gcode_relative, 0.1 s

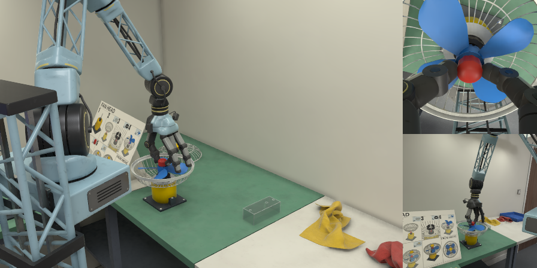R 542 80 173, 0 0 -100, -3 -100 0, 26, tips 0 -26 176, 30 95 176, 0 23 178, -30 95 176. Base. Camera -569 -858 807, 77 53 -35, 56 -83 -2

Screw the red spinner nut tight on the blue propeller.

G91 G1 X0.0 Y0.0 Z0.0 A0.3 B0.0 C-10.5 S11.1
